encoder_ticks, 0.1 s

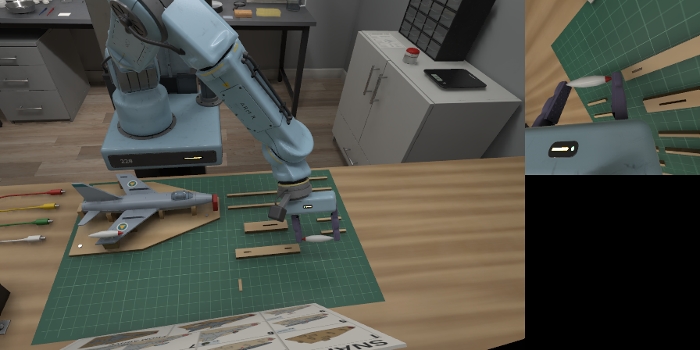R joints -19 49 37 111 -119 48 -38, 508 366 56, 56 14 -82, -25 -91 -33, 65. Torso joints 525. Base. Camera 852 205 583, -70 14 -70, 14 99 6
1834,2608,2464,3313,697,2589,1615,65,525,0,0,2048

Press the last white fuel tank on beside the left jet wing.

1761,2585,2367,3390,524,2698,1630,26,525,0,0,2048
